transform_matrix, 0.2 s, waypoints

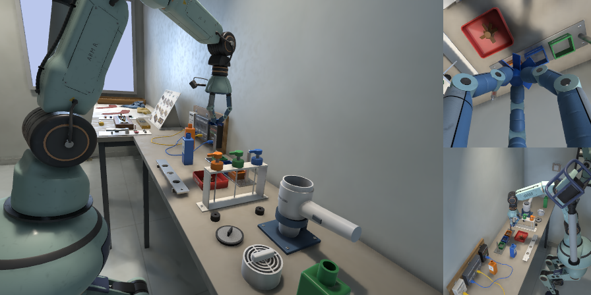R 413 146 226, 0 0 -100, 83 56 0, 12, tips 0 -15 146, 12 6 146, -13 8 146. Base. Camera 61 -588 351, 44 85 -28, 89 -44 8
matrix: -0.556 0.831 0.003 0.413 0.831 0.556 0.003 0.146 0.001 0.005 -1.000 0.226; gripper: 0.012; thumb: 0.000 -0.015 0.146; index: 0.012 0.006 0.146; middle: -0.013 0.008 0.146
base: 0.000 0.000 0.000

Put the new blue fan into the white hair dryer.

matrix: -0.674 0.739 0.003 0.418 0.739 0.674 -0.005 0.092 -0.005 -0.001 -1.000 0.225; gripper: 0.000; thumb: 0.000 -0.005 0.141; index: 0.000 0.001 0.139; middle: 0.000 -0.001 0.138
